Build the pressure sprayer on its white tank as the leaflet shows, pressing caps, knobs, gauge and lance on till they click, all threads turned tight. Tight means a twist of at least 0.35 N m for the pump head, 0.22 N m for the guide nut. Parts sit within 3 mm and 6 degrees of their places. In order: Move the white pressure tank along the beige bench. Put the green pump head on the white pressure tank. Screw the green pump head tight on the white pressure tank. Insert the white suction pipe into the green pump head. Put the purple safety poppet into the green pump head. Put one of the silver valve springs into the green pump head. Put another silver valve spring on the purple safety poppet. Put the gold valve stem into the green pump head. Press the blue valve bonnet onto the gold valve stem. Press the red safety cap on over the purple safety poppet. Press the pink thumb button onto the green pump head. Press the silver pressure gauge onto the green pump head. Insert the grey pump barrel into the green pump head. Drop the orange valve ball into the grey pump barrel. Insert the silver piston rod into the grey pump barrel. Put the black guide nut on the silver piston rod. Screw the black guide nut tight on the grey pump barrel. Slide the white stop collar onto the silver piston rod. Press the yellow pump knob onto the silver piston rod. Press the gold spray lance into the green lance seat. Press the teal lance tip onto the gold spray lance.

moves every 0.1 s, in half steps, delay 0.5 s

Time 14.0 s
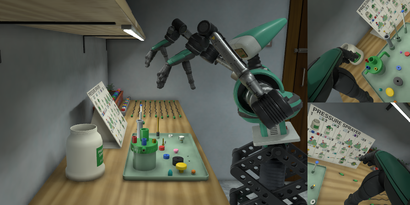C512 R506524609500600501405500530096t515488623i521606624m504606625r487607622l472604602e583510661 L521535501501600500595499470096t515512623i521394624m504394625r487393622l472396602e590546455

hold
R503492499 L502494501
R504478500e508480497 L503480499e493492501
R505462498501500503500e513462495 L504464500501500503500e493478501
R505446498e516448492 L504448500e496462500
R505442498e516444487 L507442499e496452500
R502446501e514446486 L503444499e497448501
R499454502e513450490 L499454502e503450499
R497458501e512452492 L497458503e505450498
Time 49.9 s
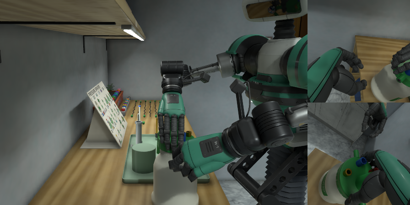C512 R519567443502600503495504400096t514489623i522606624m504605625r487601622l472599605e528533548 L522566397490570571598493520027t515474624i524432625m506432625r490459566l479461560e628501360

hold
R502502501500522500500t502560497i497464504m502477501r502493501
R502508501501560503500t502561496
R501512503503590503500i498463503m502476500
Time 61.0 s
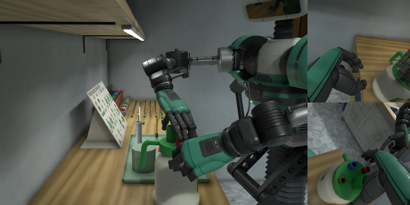C512 R519564445498600503569504428096t515478617i521616618m504616619r487617615l472614595e525519537 L522566397490570571598493520027t515474624i524432625m506432625r490459566l479461560e628501360

hold
hold
hold
Ri500498501
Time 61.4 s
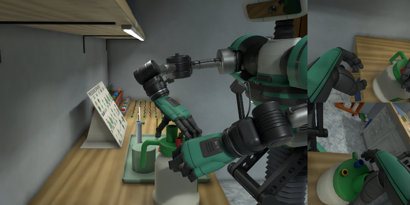C512 R519569445498600503582503443096t515478617i521616618m504616619r487617615l472614595e526522533 L522566397490570571598493520027t515474624i524432625m506432625r490459566l479461560e628501360

Rt500505504i500492505m500494504r500494504l500495504
Rt500511506i500488506m500489506r500489506l500490508
Ri500486505m500488505r500488505l500490507
Rt500505502i500492502m500488502r500489503l501491506
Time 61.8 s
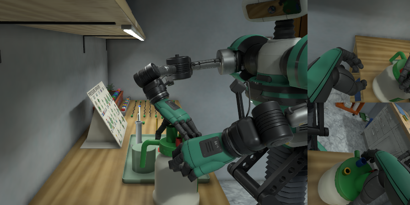C512 R519570445498600504582504443096t515478617i521616618m504616619r487617615l472614595e526522533 L522566397490570571598493520027t515474624i524432625m506432625r490459566l479461560e628501360

R500502500t500500499i500501500m500490501r500493501l501492504
R499508502t500517505i500495502m500499501r500498500l500498501
R499514502t501543505i499480505m500494502
R499518502t503566498i499465505m500486501
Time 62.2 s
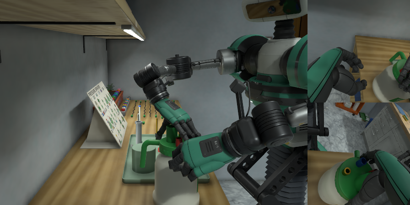C512 R519570445498600503582504443096t515482621i521609623m504611623r487611619l472609599e526522533 L522566397490570571598493520027t515474624i524432625m506432625r490459566l479461560e628501360

R502520501t504570494i499462504m500482500
Rt504569493i499463504
R503522499500526500500m500481501r501495501
R503520499499566502500
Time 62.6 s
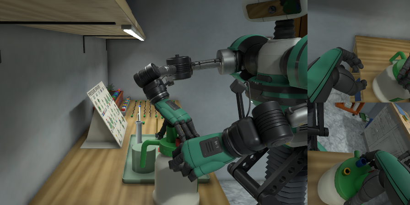C512 R519570445498600503582503443096t515486622i521608623m504604625r487601621l472599605e526522533 L522566397490570571598493520027t515474624i524432625m506432625r490459566l479461560e628501360

R503520499499598502500r500496501
R502520501499610502500
R503520499498610504500
R503518499498610504500r501495501
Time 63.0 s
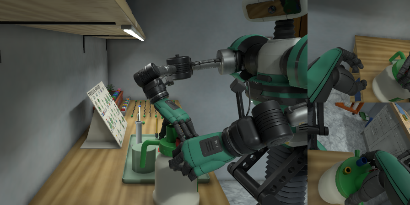C512 R519570445497600503581504442096t514489623i522606624m504605625r487602621l472601604e526522535 L522566397490570571598493520027t515474624i524432625m506432625r490459566l479461560e628501360

R503518499497610503500
R501520498497610503500
R500520500498610504500r500494501
R498518499498610506500
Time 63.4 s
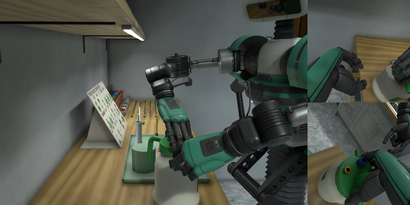C512 R519570445497600504528504404096t515490623i522607623m504606625r487601622l472601604e526519550 L522566397490570571598493520027t515474624i524432625m506432625r490459566l479461560e628501360

R498518499497612507500
R497518501497612507500
R497518501497612507500
R497518503498610510500
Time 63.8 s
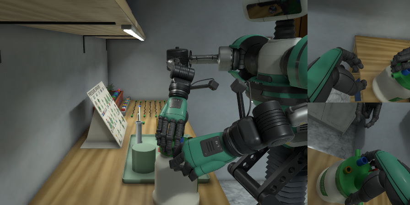C512 R519570445498600504455503411096t514490623i522607623m504606625r487601622l472601604e525514550 L522566397490570571598493520027t515474624i524432625m506432625r490459566l479461560e628501360

R497518503500610511500
R498518504502610512500
R499518502504608512500
R498518504504578512500
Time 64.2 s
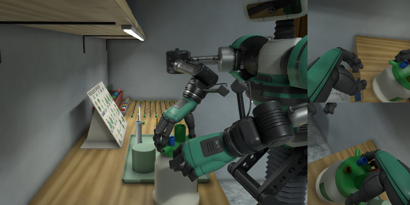C512 R520571445501600504406502466096t514490623i522607623m504606625r487601622l472601604e525518534 L522566397490570571598493520027t515474624i524432625m506432625r490459566l479461560e628501360

R496516505
R495516507505510509500
R496516505508502507500
hold
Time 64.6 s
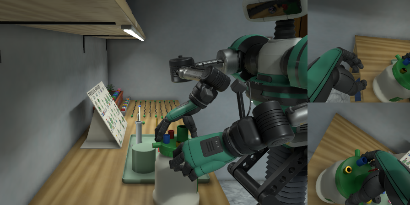C512 R520571444502600501409502540096t513489623i522606623m504606625r487601622l472601604e530522517 L522566397490570571598493520027t515474624i524432625m506432625r490459566l479461560e628501360

hold
R498508504510500508500t503542503i499479505m500489501r501497500e505484489
R499502502t500507502i500496501m500498500r500499500e505476483
R499500502509500510500t500499500i500500499m500501500r500501500l500501499
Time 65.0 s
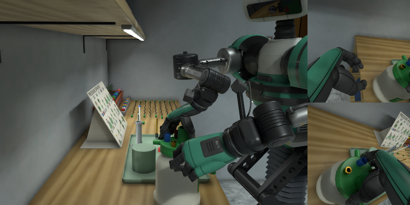C512 R520571444501600499421501562096t512489623i522606624m504605626r487600622l472601604e530518514 L522566397490570571598493520027t515474624i524432625m506432625r490459566l479461560e628501360

R499498502t499500500i500501499m500502499r500502500l500502499
R502476501t500501500i500502499m500502499r500503500l500503498e505474489
R503458499503494503500t500500499i500503499m500503498r500503500l500503498e502456494
R503462499502462501500t501494497i500508495m500507495r500511496l500508495e493448523
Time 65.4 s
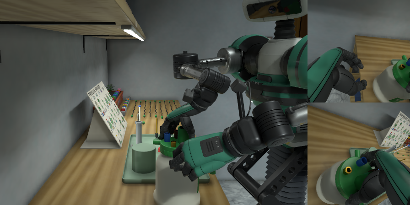C512 R520571445501600500421501562096t513489623i522606623m504605626r487600622l472601604e530517514 L522566397490570571598493520027t515474624i524432625m506432625r490459566l479461560e628501360

R502484501503426497500t499490495i499511493m500509494r501513494l500511492e483460551
R499498502503404497500i499507495m500506496e478468575
R498500504502400496500t501497498i499502499r501505497l500503497
R499500502502400496500i500498502m500501500r500502499
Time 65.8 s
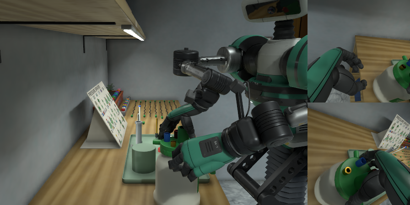C512 R519568445497600503421496562096t512486622i522608622m504608625r487603622l472603603e531511512 L522566397490570571598493520027t515474624i524432625m506432625r490459566l479461560e628501360

R500498500502402496500e488490588
R500500500502402496500t499500500i500499501
R502502501502406496500l500500501e497500581
R499516502502438496500
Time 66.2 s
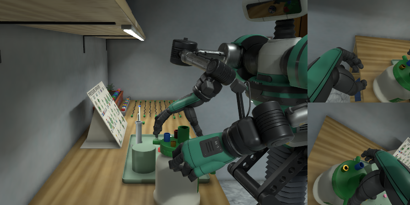C512 R520565445497600504401496515096t512477617i521618616m504616619r487616616l472614595e527504525 L522566397490570571598493520027t515474624i524432625m506432625r490459566l479461560e628501360

R499530502t503500500l500501500
R499534502t503500500
R498524499
R498512499
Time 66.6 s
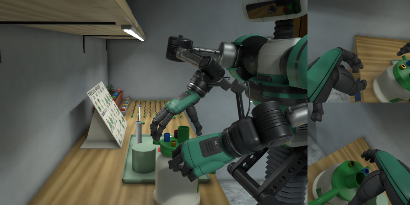C512 R520565445496600504414499448096t513477617i521616618m504617619r487617616l472613595e525503542 L522566397490570571598493520027t515474624i524432625m506432625r490459566l479461560e628501360

hold
hold
Rl500501499
hold
